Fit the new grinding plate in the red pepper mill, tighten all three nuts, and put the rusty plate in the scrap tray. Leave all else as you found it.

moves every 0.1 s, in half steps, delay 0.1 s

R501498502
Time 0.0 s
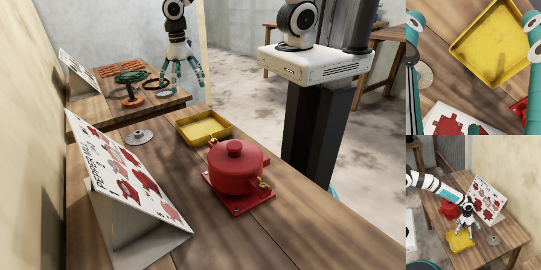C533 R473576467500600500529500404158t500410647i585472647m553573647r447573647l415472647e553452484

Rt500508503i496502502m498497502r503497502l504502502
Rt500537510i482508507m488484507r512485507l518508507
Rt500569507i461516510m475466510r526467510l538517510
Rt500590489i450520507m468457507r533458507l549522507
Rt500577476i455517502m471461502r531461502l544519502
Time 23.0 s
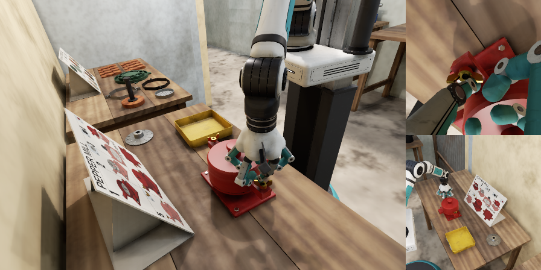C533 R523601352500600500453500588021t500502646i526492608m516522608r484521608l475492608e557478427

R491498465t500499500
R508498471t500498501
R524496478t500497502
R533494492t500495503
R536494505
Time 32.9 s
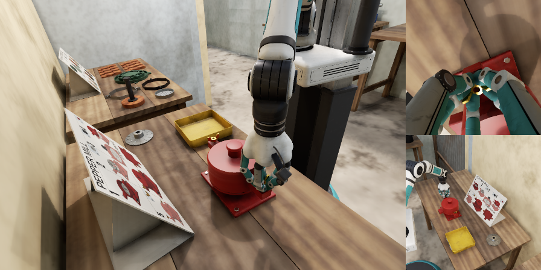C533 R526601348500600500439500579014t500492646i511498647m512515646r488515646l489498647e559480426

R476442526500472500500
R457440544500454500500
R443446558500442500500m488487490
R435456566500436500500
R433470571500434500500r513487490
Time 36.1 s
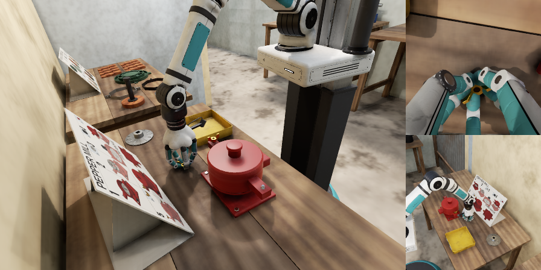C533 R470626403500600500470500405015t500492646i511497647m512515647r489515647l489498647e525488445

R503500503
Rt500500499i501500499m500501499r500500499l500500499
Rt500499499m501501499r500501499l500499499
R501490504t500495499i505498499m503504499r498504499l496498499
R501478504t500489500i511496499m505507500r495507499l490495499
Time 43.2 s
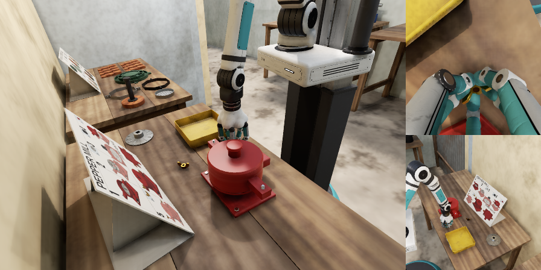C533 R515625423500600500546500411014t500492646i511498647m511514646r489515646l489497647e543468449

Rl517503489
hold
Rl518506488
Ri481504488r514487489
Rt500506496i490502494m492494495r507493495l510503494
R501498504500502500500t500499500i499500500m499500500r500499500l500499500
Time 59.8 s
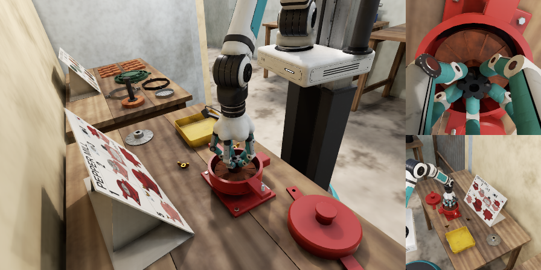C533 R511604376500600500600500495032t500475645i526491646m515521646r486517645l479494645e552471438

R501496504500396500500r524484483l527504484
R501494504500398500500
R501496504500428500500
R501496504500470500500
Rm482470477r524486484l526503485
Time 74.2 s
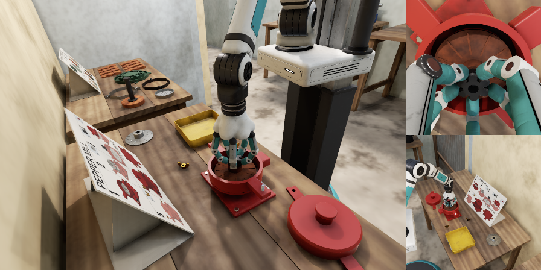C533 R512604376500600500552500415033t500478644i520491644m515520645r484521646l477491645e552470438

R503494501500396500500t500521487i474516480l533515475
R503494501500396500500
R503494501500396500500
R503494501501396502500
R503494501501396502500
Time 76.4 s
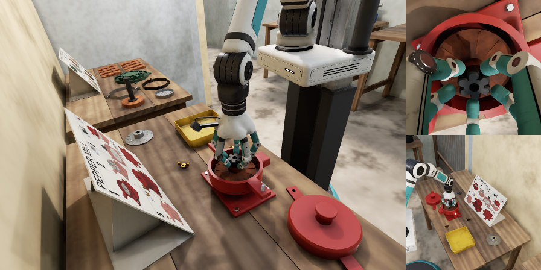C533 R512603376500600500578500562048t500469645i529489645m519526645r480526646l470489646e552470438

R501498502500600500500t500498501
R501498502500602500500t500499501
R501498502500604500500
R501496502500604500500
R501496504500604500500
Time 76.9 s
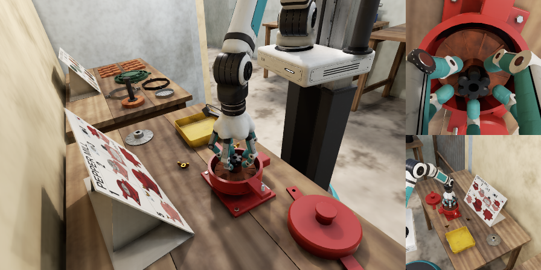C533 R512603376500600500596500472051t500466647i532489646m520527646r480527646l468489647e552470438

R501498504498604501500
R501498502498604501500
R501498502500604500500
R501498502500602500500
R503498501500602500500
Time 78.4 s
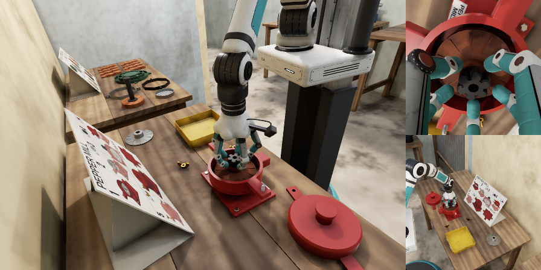C533 R512603376500600500401500512051t500466647i532489646m520527646r480527646l468489647e552470438

R501498502498604501500
R501498502498604501500
R501496504500604500500
R501496504500576500500
R501498502500534500500
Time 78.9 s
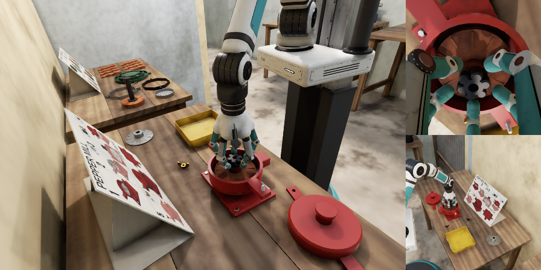C533 R512603376500600500453500588051t500466647i532489646m520527646r480527646l468489647e552470438

hold
hold
hold
R503496503498498501500t500504500i497501500m498497500r502498500l504501500
Rt500505500i493502500m496494500r504495500l507503500
R501498502500498500500t500505500m498496500r506492500l505502500
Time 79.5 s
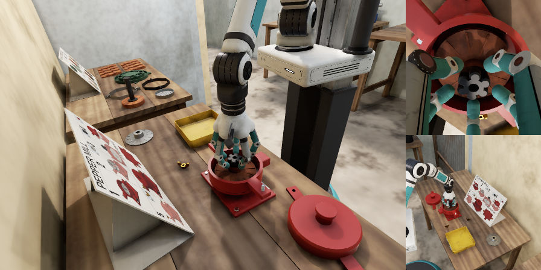C533 R512603376500600500460500591048t500468647i531490646m519526646r481527646l469490647e552470439

Rt500505500m497496500r502496500l505502500
R501498502500498500500t500505500i495502500m497496500l505501500
R501498502500496500500t500507497i491503496m494492496r506492495l510503495
R501498502500492500500t500514492i480507489m487483489r514481488l522507488
R501498502500484500500t500516491i479507487m486481486r515479486l524508485
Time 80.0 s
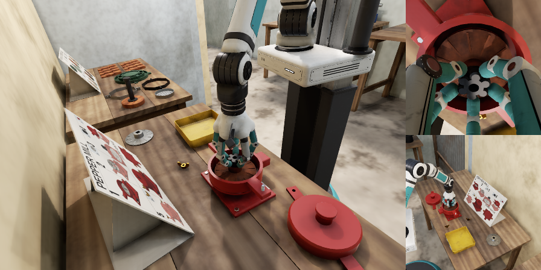C533 R512603376500600500457500590036t500474646i523493646m515521646r484522646l475491647e552470438

R501496502498450501500t500514492i481505489m487483488r514481488l522508487
R501496502498414501500t500516491i479505488m485481487r515479486l524509485
R501494502500398500500t500518490i477506486m484480485r517477484l527510483
R501494502500396500500t500522487i472508481m480476480r520472479l532512478
R501494502498396501500t500525484i468509476m478473475r522469474l536513473
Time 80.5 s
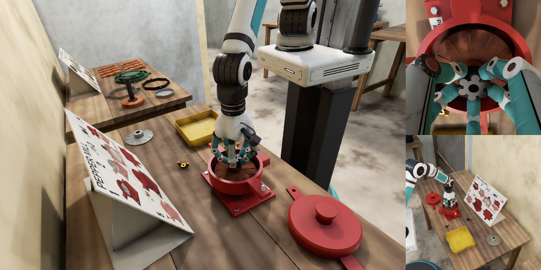C533 R512603376500600501410500544034t500475645i522493645m515519645r485521646l476492646e552471438

R501494502498396501500i469509477r521469474
R501494502500396500500m478474476
R501494502500396500500t500525484i468509477m477474475r521468473l537513472
R501494502500396500500
R501494502497396499500t500526484i468510476m476473474r521467472l538513471
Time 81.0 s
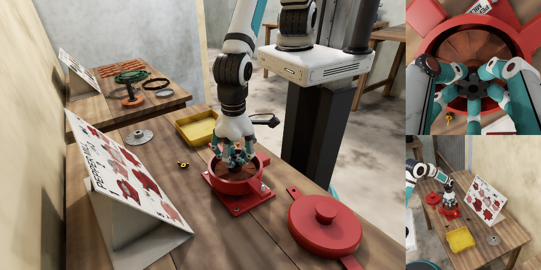C533 R512603376500600501414500449033t500476645i521493644m515518645r486522645l475492646e552471438

R501494502499396498500
R501494502500396500500
R501494502500396500500m476474475
R501494502499396498500
R501494502499396498500t500525484i469509477m475475475r520467473
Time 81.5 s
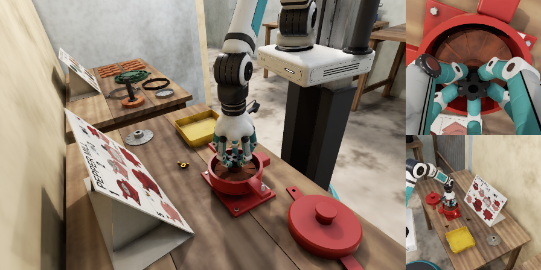C533 R512603376500600501496501400033t500476645i521493644m515518645r486521645l475492646e552470438

R501494502500396500500
R501494502500396500500
R501494502499396498500
R501494502499396498500t500526484r521466472l538513470
R501494502500396500500
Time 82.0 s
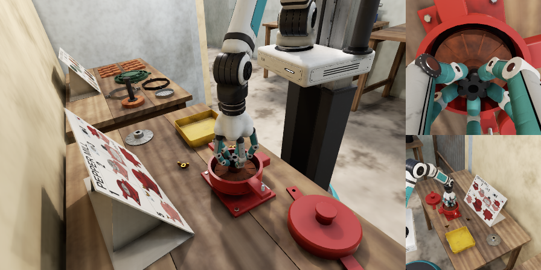C533 R512603376500600500581500442033t500476645i521493644m515518645r485521645l475492646e552470439

R503494501500396500500
R503494501500396500500
R503494501500396500500
R503494501500396500500
R503494501500400500500
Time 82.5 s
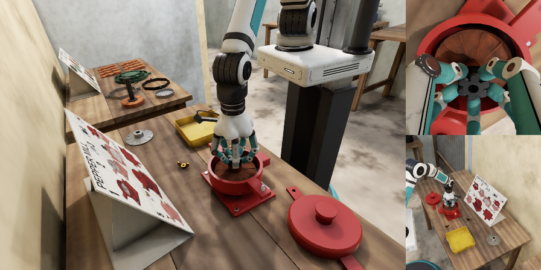C533 R511603376500600500593500536033t500476645i521493644m515518645r485521645l475492646e552470439

R503494501501432502500i469508478m475476476
R503494501501474502500
hold
R503494501500500500500
hold
hold
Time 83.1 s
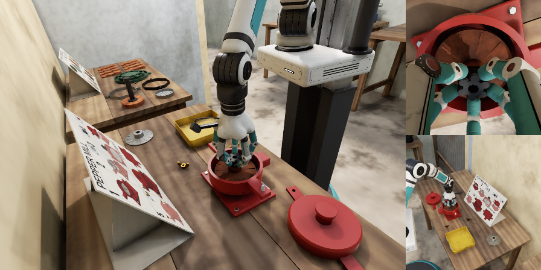C533 R511603376500600500571500570033t500476645i521493644m515519645r485521645l475492646e552470439

R503494501500502500500t500522487i473507483m478478480r519470477l534512476
R503494501500504500500t500510495i488503494m489490493r508486492l516506492
Rt500499500i499500500m499500500r500499500l501500500
Ri500500499m500501500r499500500l499500500
Ri500500499
R501496502500504500500t500500499i500500499m499500499r500500499l500500499
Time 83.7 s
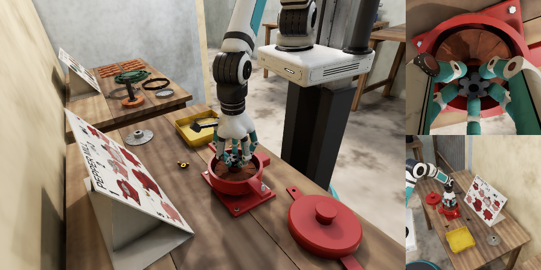C533 R512603376500600500572500569038t500473645i523493645m517521646r484523646l474491646e552470439

R501498504500508500500t500498499i501500499m500501499r499501499l499499499
R503498503500518500500t500495500i505498500m502504499r497503500l495498500
R503498503500552500500t500494501i508497501m503506500r496504500l494498500
R501498502500586500500i509497502m503507501r497503501l496499501
R501498502500600500500t500497501i505498501m502504501
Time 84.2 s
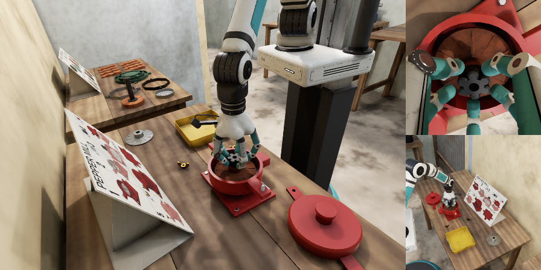C533 R512603376500600500589500546048t500468645i529491645m519525645r481526646l469490646e552470439

R501498504500604500500i502499501
R501498504500604500500m500500501
R501498504500604500500
R501498502500604500500
R501496502500604500500
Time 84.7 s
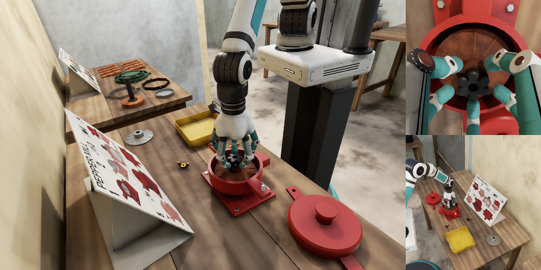C533 R512603376500600500587500450052t500466646i533489646m520528647r480527646l468490647e552470439

R501498502500604500500
R501498504500604500500
R503498503500604500500
R503496501500604500500
R501498502500602500500
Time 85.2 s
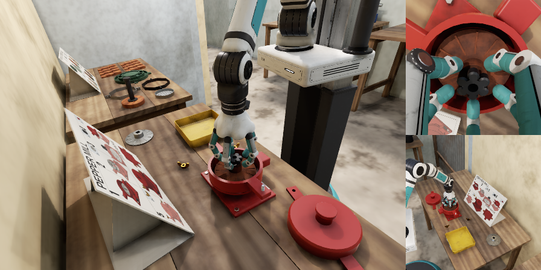C533 R512603376500600500506500400052t500466646i533489646m520528647r480527646l468490647e552470439

R501498502500602500500
R501498502500604500500
R501498504500604500500
R501498504498604501500
R501496502498604501500
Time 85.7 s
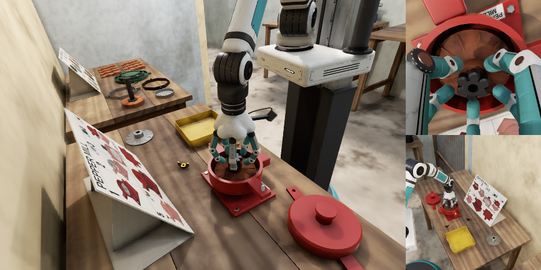C533 R512603376500600501420500440052t500466646i533489646m520528647r480527646l468490647e552470438

R501496502500604500500
R501498502500604500500
R501498502500604500500
R501498504498604501500
R501498504498604501500
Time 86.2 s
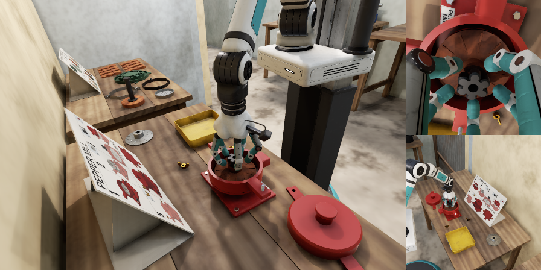C533 R512603376500600501406500535052t500466646i533489646m520528647r480527646l468490647e552470438

R501498502500602500500
R501498502500600500500
R501498502500568500500
R501496504500526500500
hold
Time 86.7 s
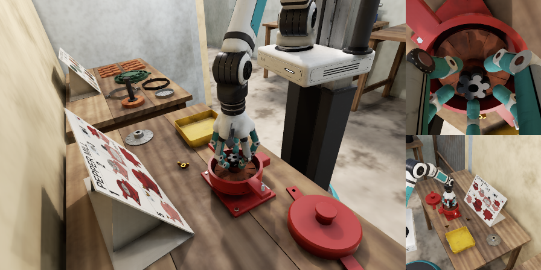C533 R511603376500600500459500591052t500466646i533489646m520528647r480527646l468490647e552470438

hold
Rm499499500l501500500
R503498501498498501500t500503501i496501500m497496500r503497500l504501500
Rt500507501i493502500m497496500r505494500l505502500
R501498502500498500500t500507500i491503500m497496500r503496500l505502500
Rt500505500i495502500m497496500r503496500l505502500
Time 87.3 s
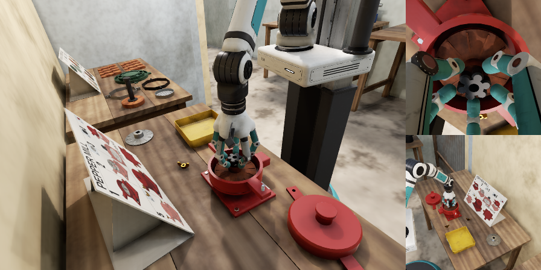C533 R512603376500600500459500591043t500471647i529490647m518524647r483524647l472491647e552470439

R501498502500496500500t500504500i496502500m497496500r503496500l505502500
R501498504500492500500t500511495i486504493m491488493r509487493l515505493
R501498504500484500500t500521488i473508483m484478483r517477483l527509483
R501498504500450500500t500517491i478506487m488483488r513481487l522507487
R501496502500414500500t500515492i480505489m490486491r511483489l520506489
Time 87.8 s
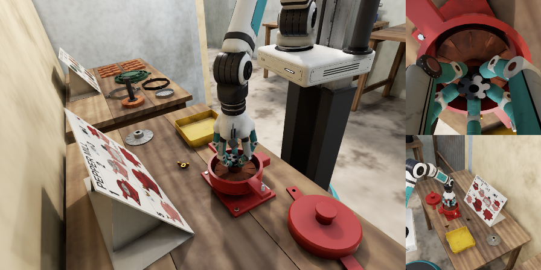C533 R512603376500600500448500585033t500475646i524493646m514519645r486521646l475492646e552470439

R501494502500400500500t500517491i478505488m489484490r512481488l522507487
R501494502500396500500t500520489i474506484m486480486r514477484l527508483
R501496502498396501500t500521488i472506483m486479485r515476483l528509482
R501496502498396501500
R501494502500396500500
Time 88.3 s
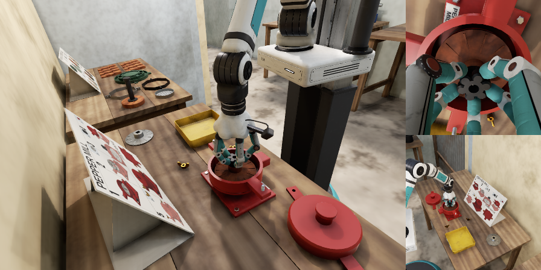C533 R512603376500600500400500507033t500475646i524493645m514519645r486521645l475492646e552470439

R501494502500396500500
R501494502500396500500
R500494500498396501500
R500494500498396501500
R500494500500396500500t500522487i472506482r514475482l529509481
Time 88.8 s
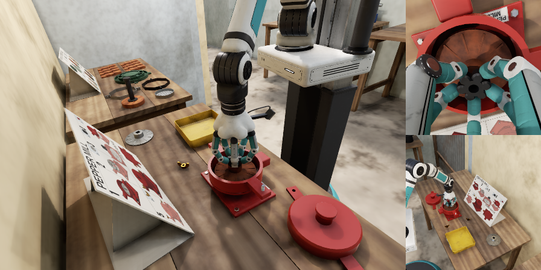C533 R512603376500600500440500420033t500475646i524493645m514519645r486521645l475492646e552470439

R500494500500396500500
R503494501498396501500
R503494501498396501500t500523487i470505481m486478484r515474482l530510480
R503494501500396500500m485478484
R503494501500396500500t500523486i469505480r515473481
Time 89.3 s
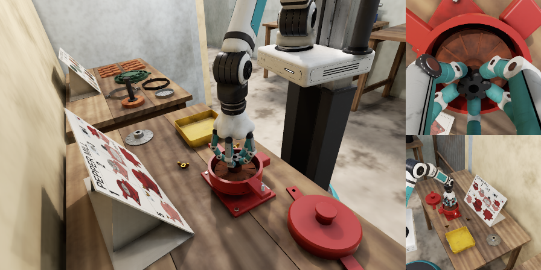C533 R511603376500600500534500406033t500475646i524493645m514519645r486521645l476492646e552470439

R503494501500396500500
R503494501500396500500
R503494501499396498500
R503494501499396498500t500525485i468506479m485477483r515473480l532510478
R503494501500396500500
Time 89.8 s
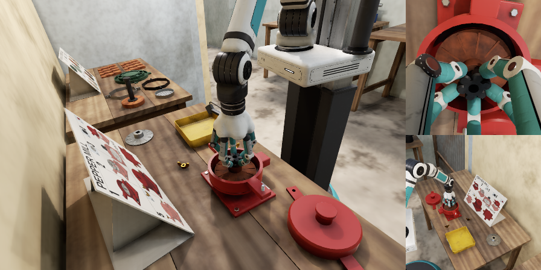C533 R511603376500600500597500477032t500474646i524493645m514518645r486520645l476492646e552470439

R503494501498396501500i467506478r515472479l533510477
R501496504500396500500m484477483
R501500504500400500500t500526485
R501500504500432500500
R501498504500474500500
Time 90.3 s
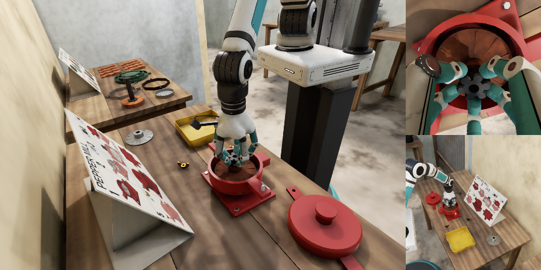C533 R512602376500600500575500566032t500475646i523493645m514518645r487521645l476492646e552470439

hold
hold
R501488502t500525485m485478484r514472480
R500476504
R490466512500506500500
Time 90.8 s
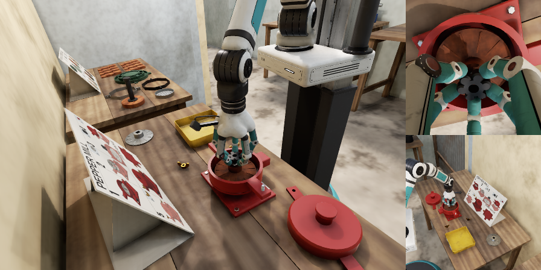C533 R511601376500600500572500570032t500475646i523493645m514518645r486520645l476492646e552470439

R477464524500514500500
R456472541500526500500t500526484i467505478r514471480l533510476
R436486557500536500500
R424496565500542500500
R419500569500544500500
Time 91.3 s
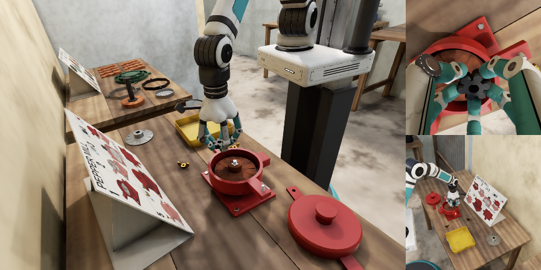C533 R500595386500600500585500552032t500475646i523493645m514518645r486520645l476492645e550466445

R420506571500546500500
R422512571500546500500l534510475
R425526567501544502500
R429542561501544502500
R432552558501546502500
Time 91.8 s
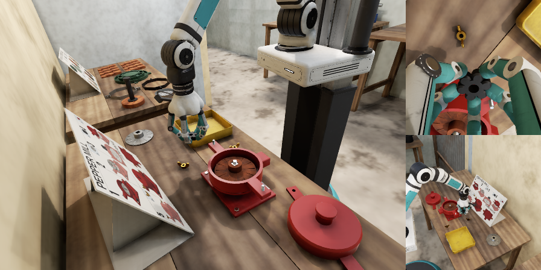C533 R478600404500600500599500511032t500475646i524493645m514518645r486520645l476492645e539469452

R435556559501546502500
R435558559501544502500
R436558557500544500500
R446554549500538500500i466505477m485479485r513470480
R459548539501528502500
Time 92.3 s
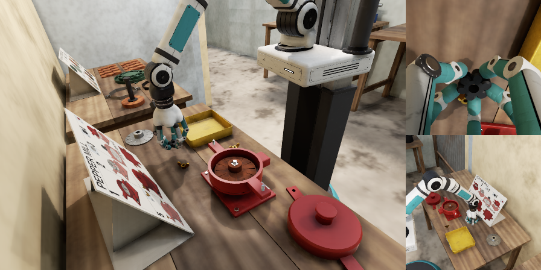C533 R460616420501600500595499468032t500475646i524493645m514518645r486520645l476492645e524481455

R479540523499516503500
R493532509499506503500
R499522503
R501512502
hold
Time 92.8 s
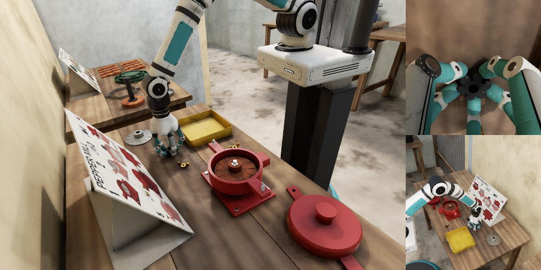C533 R455626424500600500591500459032t500475646i523493645m514518645r486520645l476492645e518489456

Ri466504477m486479486r512470480l534510476
R501498502
hold
Rt500520489i473503484m490484490r510477486l527508483
R501498502500502500500t500507497i490501496m496494498r503492497l510503496
Rt500499500i500500501m500500501r500500501l500500501
Ri501500500m500501500r500501500l499500500
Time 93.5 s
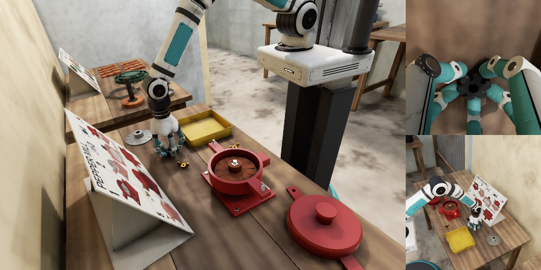C533 R455626424500600500591500458033t500474646i524492646m514518645r486521645l475492646e517489456

Rm500500499r500500499
Rt500500499i500500499m500500499r499500499l500500499
R501496504t500498499i502499499m502502499r498501499l498499499
R501488504t500493500i507497500m505507500r495505500l494498500
R503478501500502500500t500491500i509496500m507509500r494507500l492498500
R507462497500504500500t500494501i507498501m505507501r496505501l494498501
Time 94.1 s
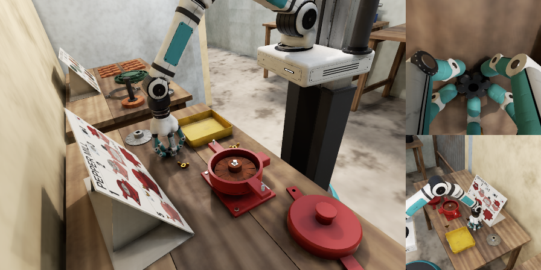C533 R455625424500600500591500458042t500469646i528491645m516522645r483524645l471490646e518488456

R514446491500506500500t500498501i503499501r498503501
R528440479500514500500m501501501
R545440466500522500500
R558440454500528500500
R564440450499532498500
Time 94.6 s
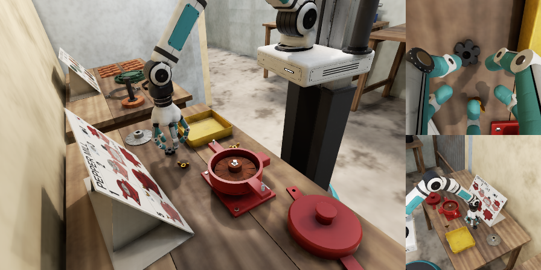C533 R461612419500600500585500448056t500464647i534489647m521529646r479529646l466489647e525479456

R566442449499532498500
R565446447500532500500
R570456443500532500500
R574468442499534498500
R576480441499534498500
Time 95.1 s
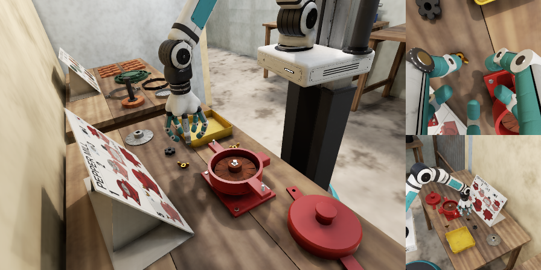C533 R479598403499600500566501425056t500464647i534489647m521529646r479529646l466489647e540468452

R577490438499532498500
R579496438499532498500
R579496438500532500500
R574496442498532501500
R567498446497528499500
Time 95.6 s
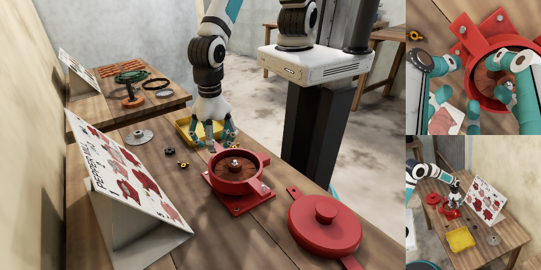C533 R500595385500600501539501408056t500464647i534489647m521529646r479529646l466489647e550466446

R550500462499520498500
R530500478499512498500
R514498492
R504498500500502500500
hold
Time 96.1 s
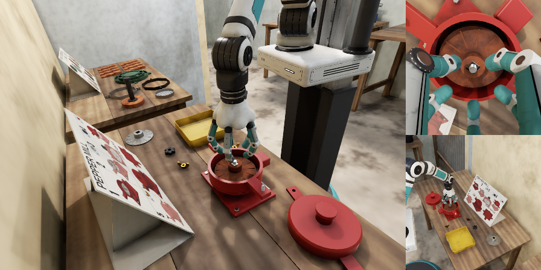C533 R512595376500600500523500403056t500464647i534489647m521529646r479529646l466489647e554467442

hold
R501504504
R501514504
R501528504
R501538502
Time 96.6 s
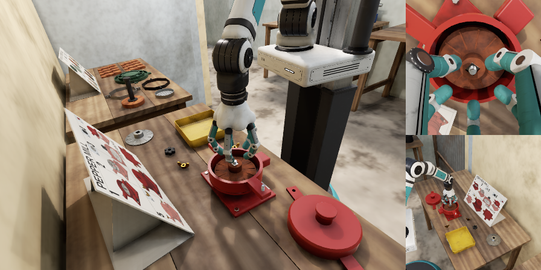C533 R512597376500600501522501403056t500464647i534489647m521529646r479529646l466489647e554468441

R501540502
R501540502
R501530502498500501500
R501518504
R501506504
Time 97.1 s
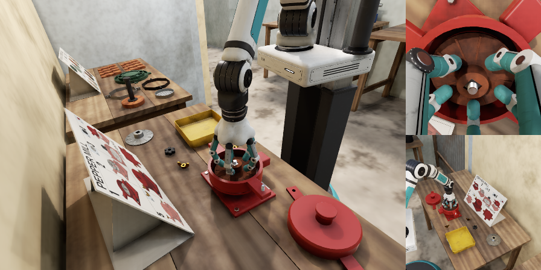C533 R512608376500600500522500403056t500464647i534489647m521529646r479529646l466489647e551473437

hold
hold
Rt500503500i498501500m499499500r501499500l502501500
Rt500506500i495502500m497497500r503496500l505502500
Rt500509500i492503500m495494500r505493500l508503500
Rt500506500i490503500m494492500r506491500l510503500
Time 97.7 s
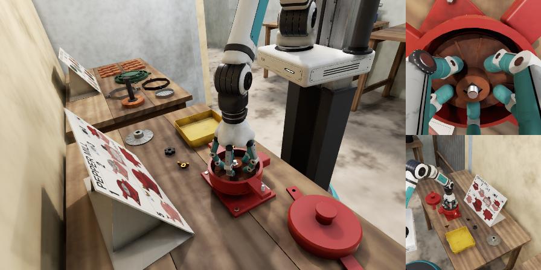C533 R512609376500600500522500403050t500468647i531490647m520527646r481527646l468490647e551473436

Rt500506500i495501500m496495500r503496500l505502500
Rt500505500i495501500m497496500r503496500l505502500
Rt500505498i493502497m496495498r504494497l507503497
Rt500513493i481506490m489485491r512484490l519506490
Rt500517491i477508486m486481487r515479486l524508486
R501488502t500514492i480507489m488483489r513481488l522507488
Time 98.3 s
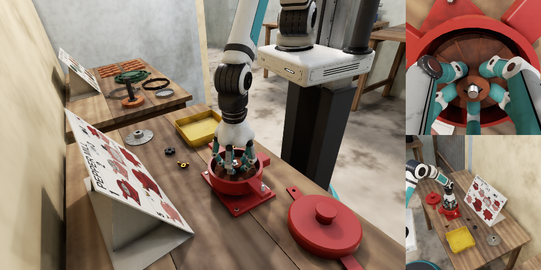C533 R512609376500600500522500403035t500475647i523492646m515521646r485522647l475492647e551473436

R501474502
R501450502t500516491i478508487m486481487r515479486l524508486
R501434504t500519490i474509484m484478484r517476483l528509483
R499430513t500522487i469510479m481474479r520472478l532511478
R494438528
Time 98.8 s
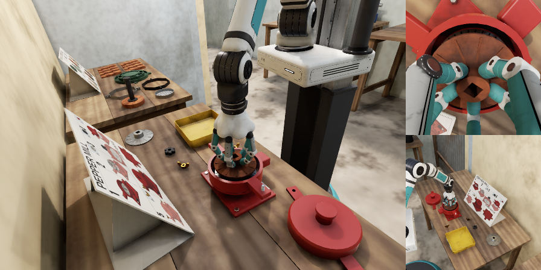C533 R512601376500600500522500403034t500476646i523493646m515520646r485521646l476492646e553469440

R483458556
R475476580i470511479
R471488597
R471494603
R470496606
